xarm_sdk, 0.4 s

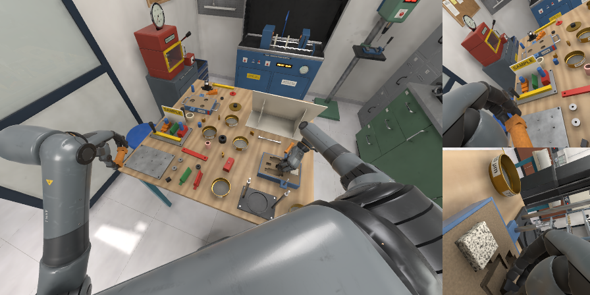R 384 -472 916, 34 38 -86, -76 66 -1, 14, tips 16 30 124, 25 60 126, 6 61 125, -13 40 66. L 500 212 1209, 1 0 -100, -97 25 -1, 68, tips 17 -2 124, 27 -87 125, 6 -86 125, -14 -43 56. Base. Head -20 54. Camera 119 -24 1628, 56 -20 -80, -34 -94 0
right.set_servo_cartesian([384.5, -472.1, 915.9, -179.7, 30.9, -130.8])
right.set_gripper_position(121)
right.move_thumb(16.4, 30.4, 124.0)
right.move_index(24.7, 60.3, 125.6)
right.move_middle(5.6, 60.8, 125.5)
right.move_ring(-13.1, 40.1, 66.3)
left.set_servo_cartesian([499.8, 212.1, 1209.0, -179.7, 0.0, -104.6])
left.set_gripper_position(599)
left.move_thumb(16.7, -2.3, 123.6)
left.move_index(27.2, -86.6, 124.7)
left.move_middle(5.6, -86.3, 124.6)
left.move_ring(-13.6, -43.0, 56.3)
base.move(0.0, 0.0, 0.0)
head.move(-19.7, 53.5)

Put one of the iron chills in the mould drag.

right.set_servo_cartesian([386.0, -471.6, 917.6, -179.8, 25.5, -130.9])
right.set_gripper_position(0)
right.move_thumb(18.4, 45.4, 120.0)
right.move_index(23.7, 53.8, 122.9)
right.move_middle(5.6, 53.8, 122.5)
right.move_ring(-13.1, 40.1, 61.7)
left.set_servo_cartesian([500.5, 211.4, 1209.0, -179.7, 0.0, -104.6])
left.set_gripper_position(469)
left.move_thumb(16.8, -13.1, 124.0)
left.move_index(29.2, -82.5, 124.7)
left.move_middle(4.6, -80.3, 123.7)
left.move_ring(-13.5, -43.0, 56.2)
base.move(0.1, 0.0, 0.0)
head.move(-19.7, 53.6)
